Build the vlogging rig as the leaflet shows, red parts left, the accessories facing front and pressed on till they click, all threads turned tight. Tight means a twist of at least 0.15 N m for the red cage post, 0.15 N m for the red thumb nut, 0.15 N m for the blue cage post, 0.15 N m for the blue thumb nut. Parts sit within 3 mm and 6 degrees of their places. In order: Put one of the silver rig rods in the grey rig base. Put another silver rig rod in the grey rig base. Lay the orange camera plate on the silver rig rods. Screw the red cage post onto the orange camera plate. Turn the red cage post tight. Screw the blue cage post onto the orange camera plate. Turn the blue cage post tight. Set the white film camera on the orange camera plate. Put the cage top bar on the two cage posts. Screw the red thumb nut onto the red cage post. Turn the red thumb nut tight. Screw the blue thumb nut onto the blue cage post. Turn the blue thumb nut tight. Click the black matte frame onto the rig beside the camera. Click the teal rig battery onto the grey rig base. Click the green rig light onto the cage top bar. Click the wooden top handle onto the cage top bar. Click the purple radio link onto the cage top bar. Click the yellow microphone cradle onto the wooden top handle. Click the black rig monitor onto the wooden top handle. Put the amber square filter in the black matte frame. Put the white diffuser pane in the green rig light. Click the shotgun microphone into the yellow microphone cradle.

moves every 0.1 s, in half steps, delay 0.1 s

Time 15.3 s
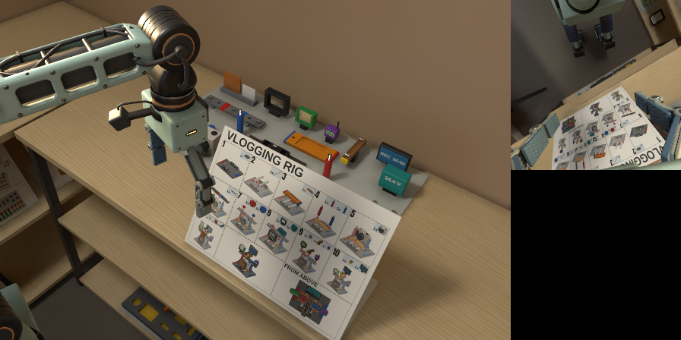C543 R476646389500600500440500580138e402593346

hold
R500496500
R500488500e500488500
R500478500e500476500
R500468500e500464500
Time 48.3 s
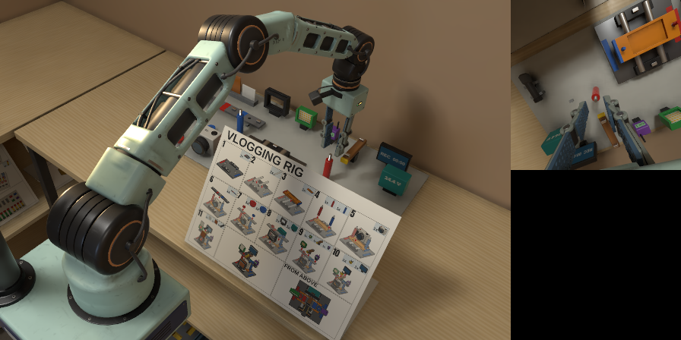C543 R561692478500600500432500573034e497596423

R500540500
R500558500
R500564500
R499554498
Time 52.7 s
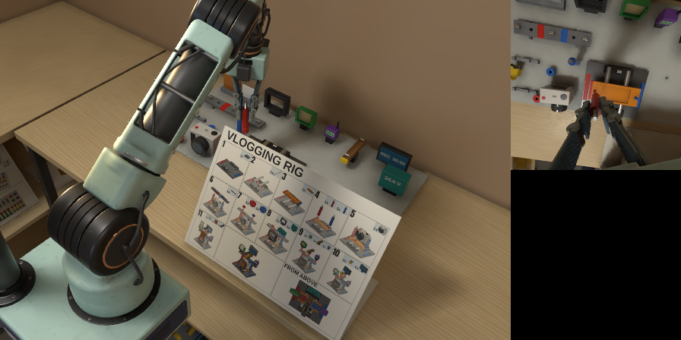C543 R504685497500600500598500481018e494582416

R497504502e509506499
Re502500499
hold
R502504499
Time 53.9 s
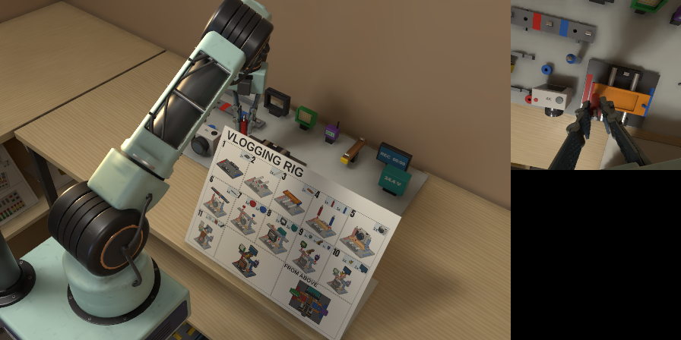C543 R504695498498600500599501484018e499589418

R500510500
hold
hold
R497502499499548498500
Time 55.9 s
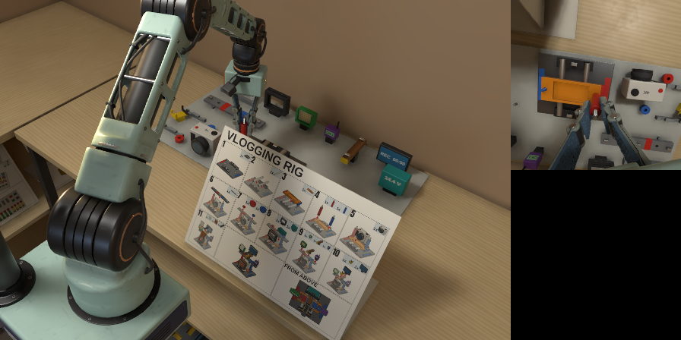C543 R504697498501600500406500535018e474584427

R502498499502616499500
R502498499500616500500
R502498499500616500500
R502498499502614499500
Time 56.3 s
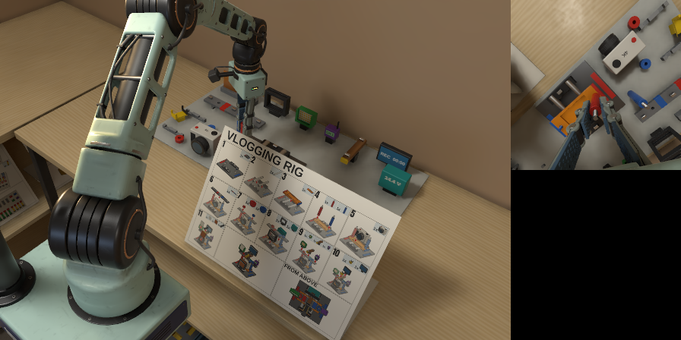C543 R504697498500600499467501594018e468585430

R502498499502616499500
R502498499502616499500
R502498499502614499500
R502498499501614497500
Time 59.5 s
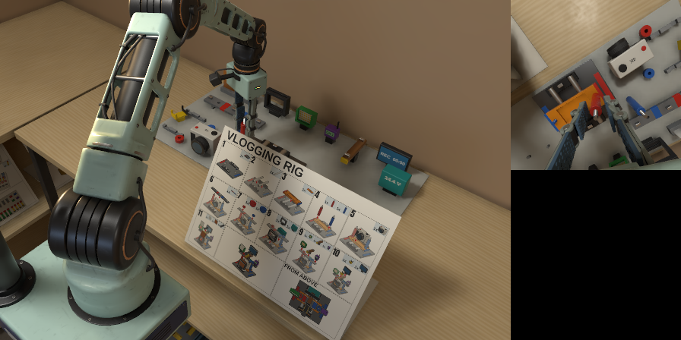C543 R504697498501600500433500574034e470585429

R500500500498386501500
R500500500500384500500
R500500500500384500500
R497500499500382500500
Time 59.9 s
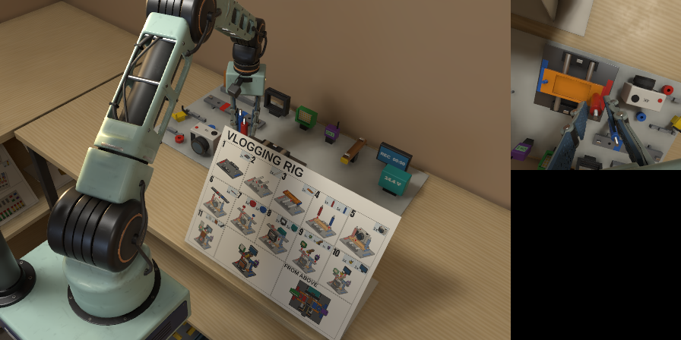C543 R504697498501600500400501496034e477584426

R498500501500386500500
R500500500500384500500e524500490
R499500498500384500500
R499502498500386500500
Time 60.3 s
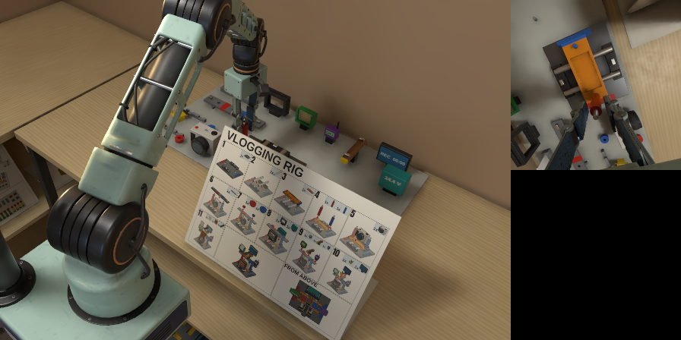C543 R504697498501600501440501420034e483584424

R500502500500386500500
R500500500500386500500
R499500498499384498500
R501500497499384498500
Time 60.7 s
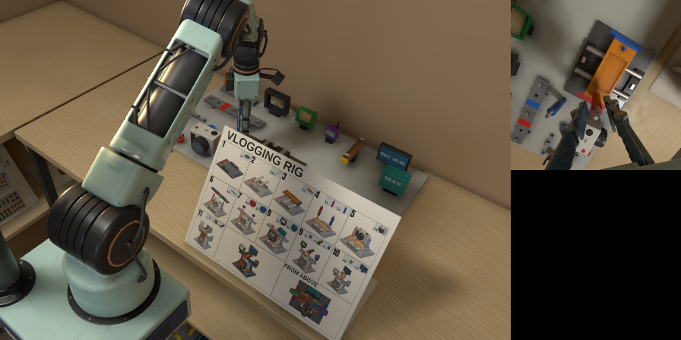C543 R504697498500600501522501403034e490585421

R500500500498384501500
R502500499498386501500
R500500500500386500500
R500500500500410500500
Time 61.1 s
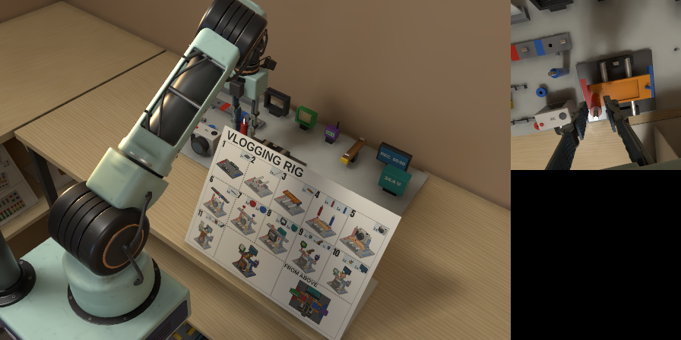C543 R504697498500600500589500455034e496588419

R500502500500456500500
hold
hold
hold
R500500500500500500466
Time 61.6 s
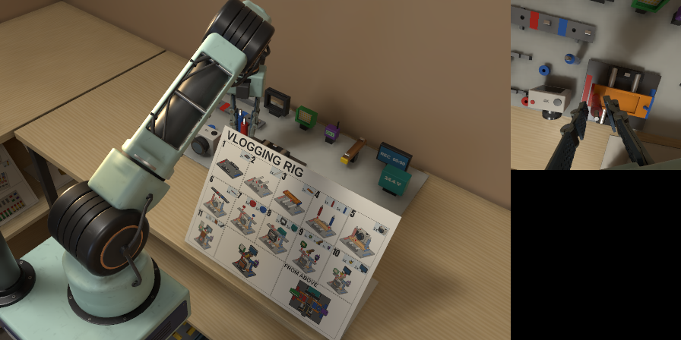C543 R504697498500600500599500484034e499590418

hold
hold
hold
hold
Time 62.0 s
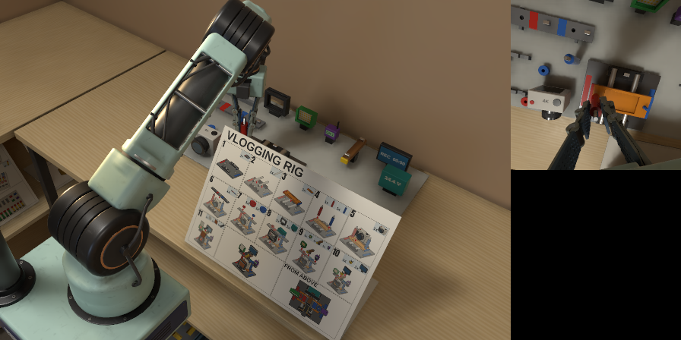C543 R504697498500600500599500484019e499590418

hold
R498498501501526502500
R498498501501574502500
R498498501500606500500
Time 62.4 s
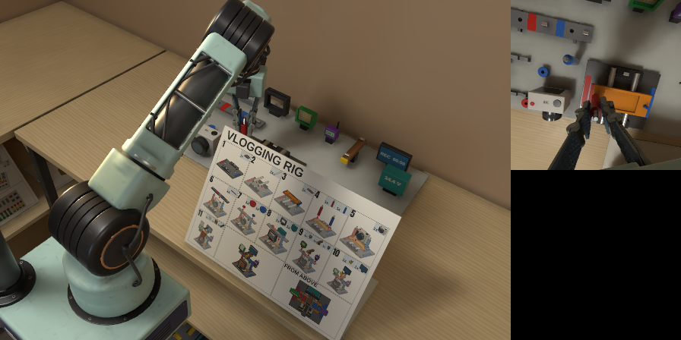C543 R504697498500600500597500476018e499589418

R498498501500616500500
R498498501500618500500
R498498501502616499500
R498498501502614499500
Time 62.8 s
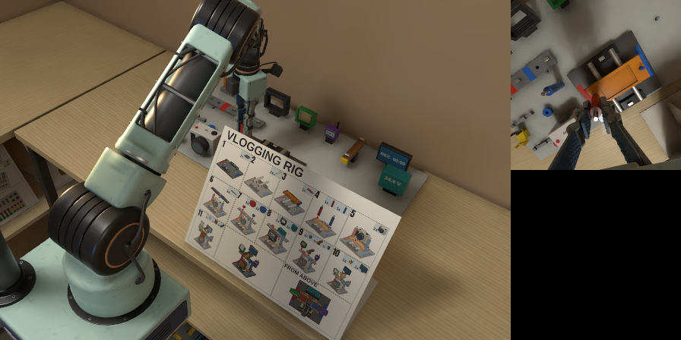C543 R504697498500600500547500412018e493587420

R498498501502614499500
R498498501500616500500
R500498500500618500500
R500498500502618499500
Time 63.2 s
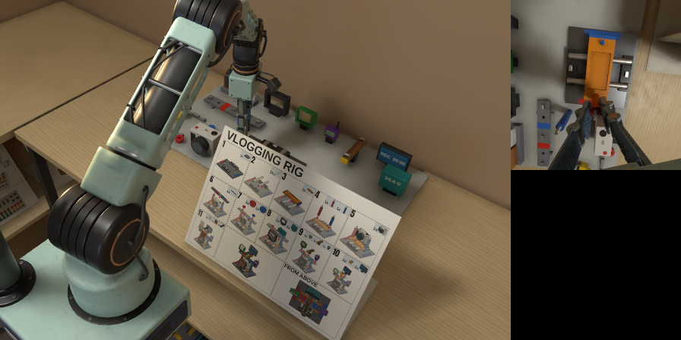C543 R504697498501600500463500407018e486585423

R500498500502616499500
R500498500502616499500
R500498500502616499500
R500496500500616500500
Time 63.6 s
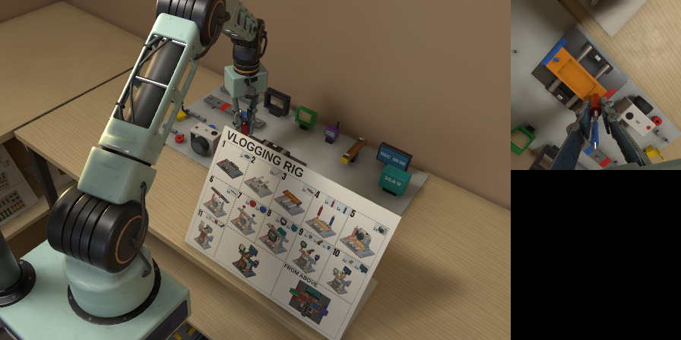C543 R504697498500600500404500471018e480584425

R500496500500616500500e462502515
R500496500500614500500
R500496500500616500500
R500496500500616500500
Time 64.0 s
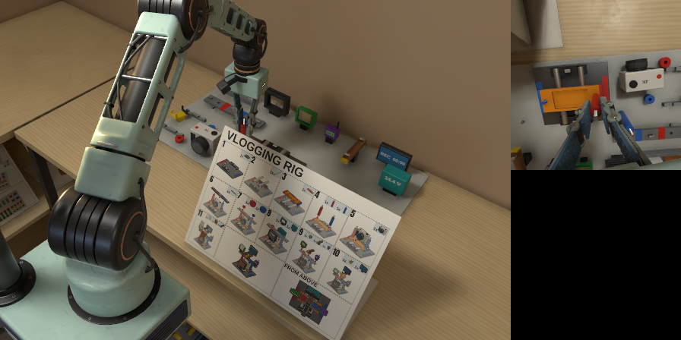C543 R504698498500600500416500555018e472585428

R500496500500616500500
R500496500499616498500
R500496500499616498500
R500496500502614499500
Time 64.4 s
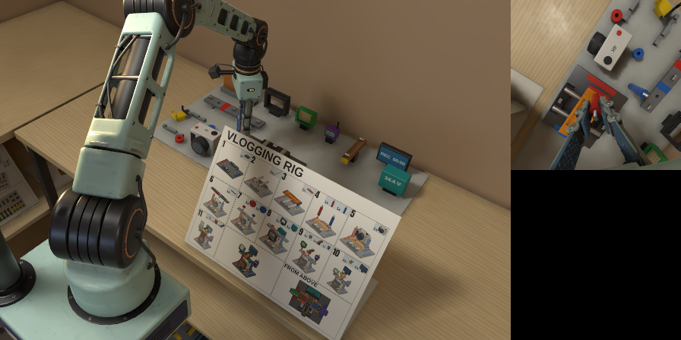C543 R504698498499600499490500599018e466586431

R499496498502616499500
R499496498500618500500
R500496500500618500500
R500496500499618498500
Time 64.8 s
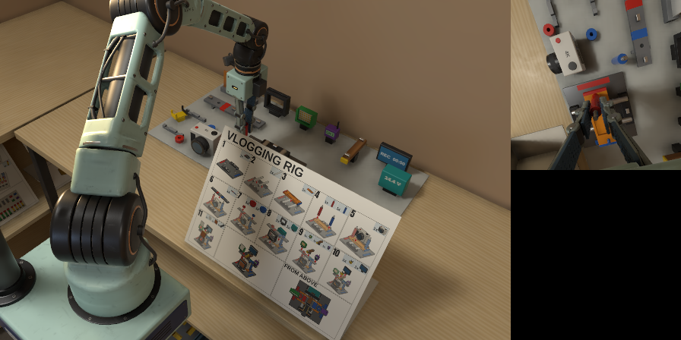C543 R503698498499600500570501572018e460588433

R500496500499616498500
R500496500500616500500
R500496500502616499500
R500494500502594499500
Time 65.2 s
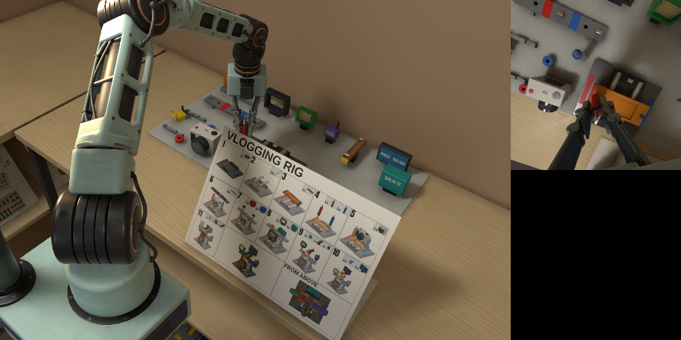C543 R503698498499600500600501491018e454591435

R500496500500558500500e480512505
R500496500500530500500
R500496500500522500500
R500496500500522500500e488508503
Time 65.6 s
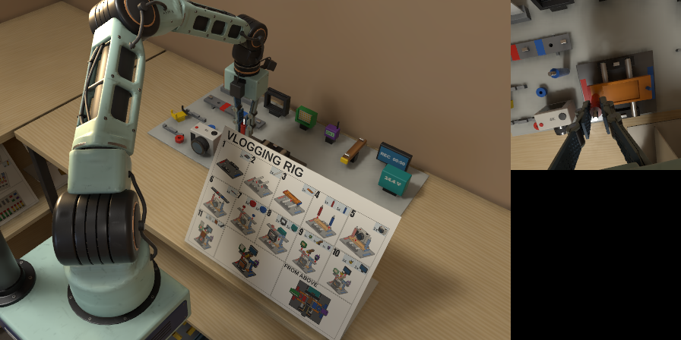C543 R503698498499600501583501445018e450594437

R501496497500522500500e469526511
R501498497500522500500e456548519
R501498497499520498500e447570524
R506498494499522498500e443606529
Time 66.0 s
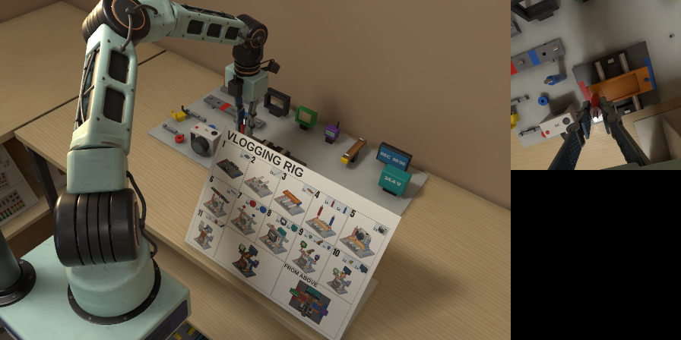C543 R503698498499600501573501432018e445600439

R505496497499520498500e443642526
R502494499501514497500e463652519
R498494501e481608507
Re491548501
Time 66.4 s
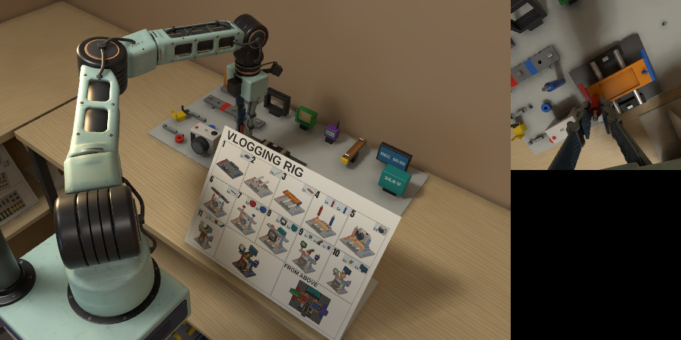C543 R503698498498600501563502422018e434627444

R500494500499498498500
hold
R500494500500500500515
hold
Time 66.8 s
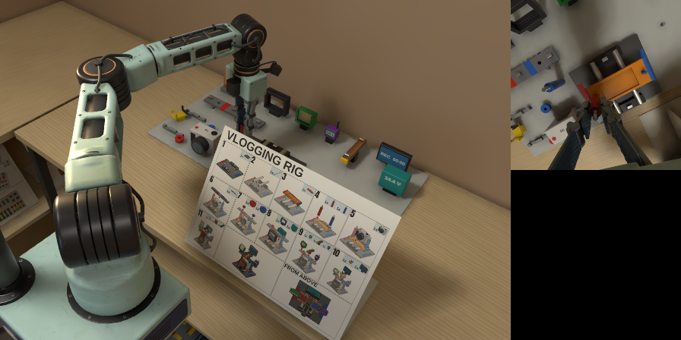C543 R503698497499600500563501422018e434633444

Re497488499
hold
hold
hold
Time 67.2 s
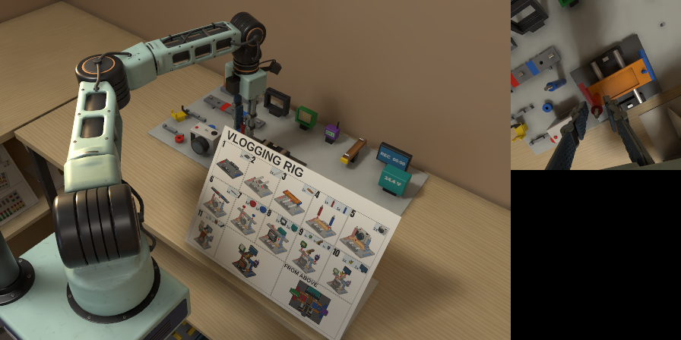C543 R503697498499600501563501422034e434632444

R502504496
R502504496499470498500
R502502499499422498500
R500498500500394500500e503494501
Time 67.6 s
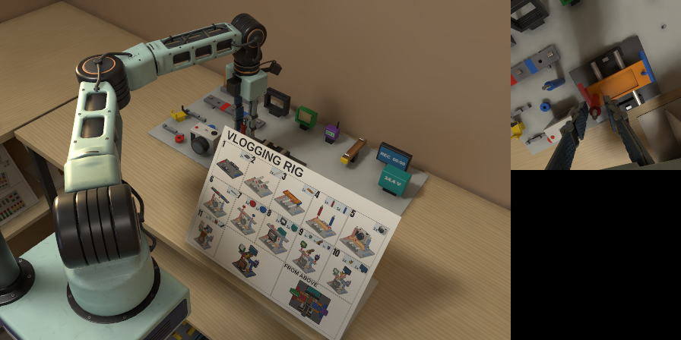C543 R503698497500600500570500428034e434632444

R502498499500384500500e503502501
R502500499499382498500
R500500500499382498500e504502502
R500500500498384501500
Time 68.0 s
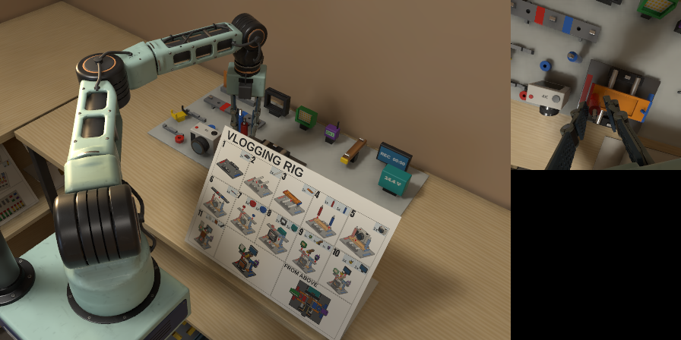C543 R504698497500600501600500504034e434631444

R500500500498384501500e508500502
R500500500500384500500
R500500500499382498500e497502499
R501498502499384498500e504504502
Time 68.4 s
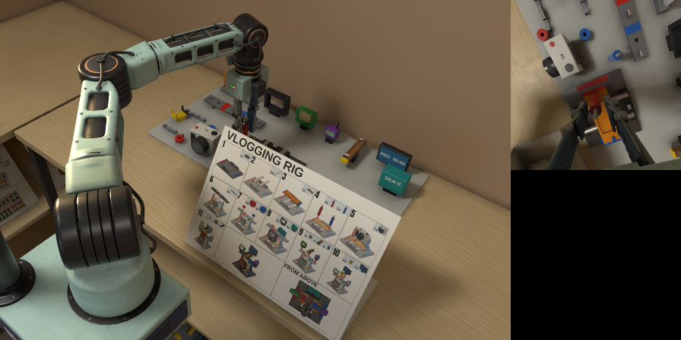C543 R504698497499600500560501580034e435631444

R501502502498384501500
R500502500498384501500e503500501
R498498501500382500500
R498500501500382500500e497504499
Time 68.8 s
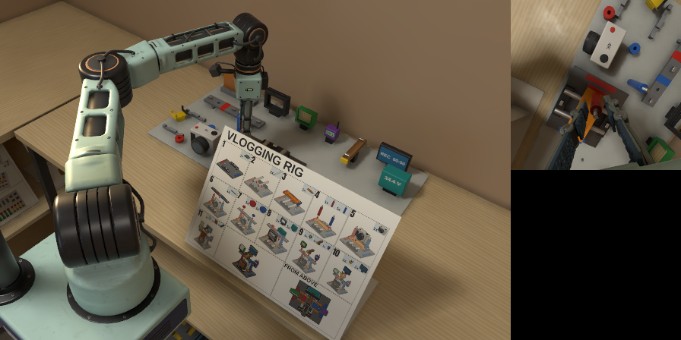C543 R504698497499600499477501597034e435631445

R500500500500382500500
R500500500499382498500e495502499
R498498501499384498500
R497500499497384499500e497502499
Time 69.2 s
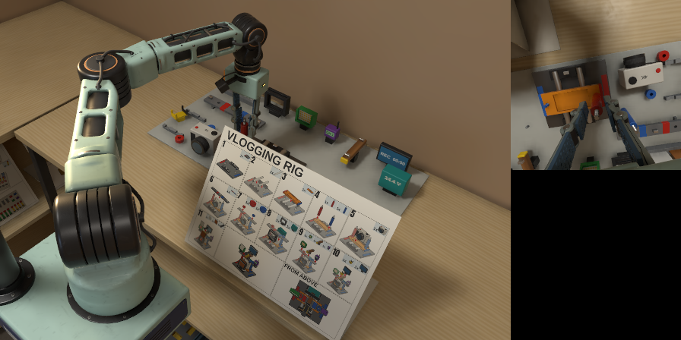C543 R504698498500600500410500543034e434631444

R500500500498382501500
R500500500498382501500e503502501
R500498500500384500500
R499500498500384500500e495500499
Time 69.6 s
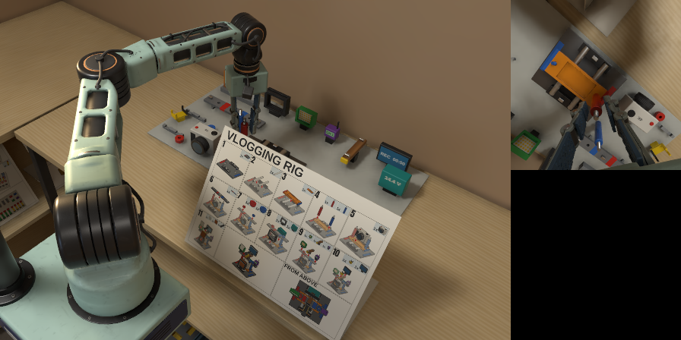C543 R503698498500600499409500458034e434631444

R499500498500384500500e495502499
R500502500499384498500
R500502500499384498500e501502502
R500500500500408500500
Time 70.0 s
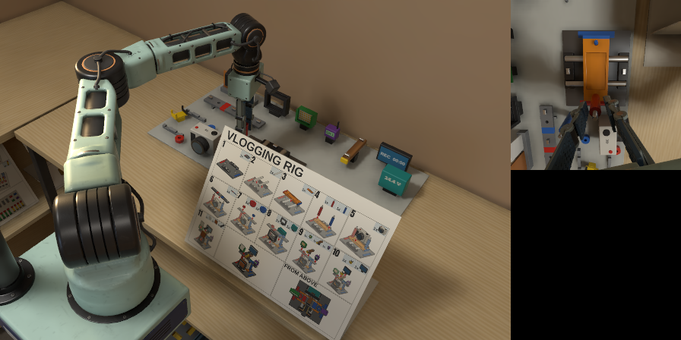C543 R503698497500600500474500403034e433630444

R502500499500448500500
R502498499500474500500
R500500500500480500500
R500500500500482500500
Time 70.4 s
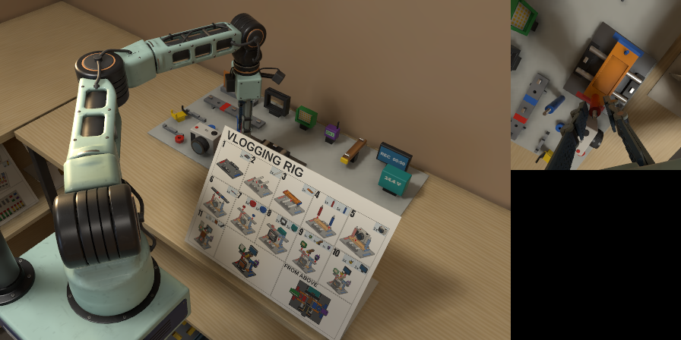C543 R503698497500600500522500402034e434630444

R500500500500482500500e500504500
R500500500500482500500
R509502495498486501500e508458498
R506502494498484501500e523384491
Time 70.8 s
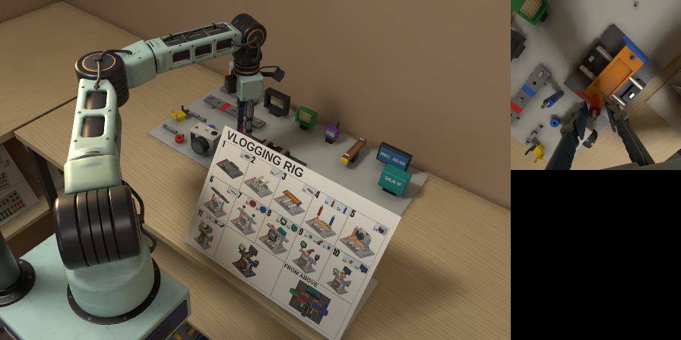C543 R503698497500600500535500406034e434630444

R498502497498480501500e537358481
R492498502500478500500e545376474
R496496505501480497500e546408476
R498498501499478498500e555424475
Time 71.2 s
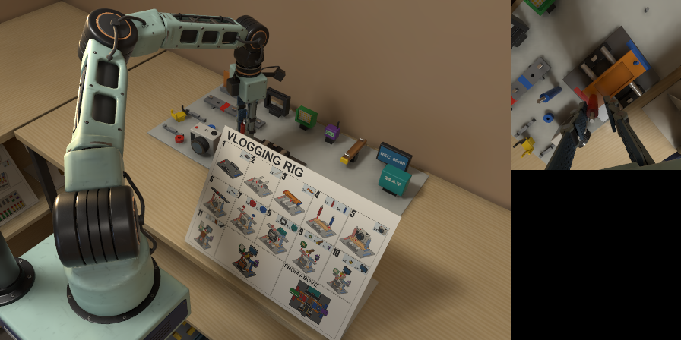C543 R504699497499600500548500412034e441605441

R497502499498468501500e577426469
R500500500500458500500e593428462
R498498501500456500500e595444461
R496498500501456502500e594462463
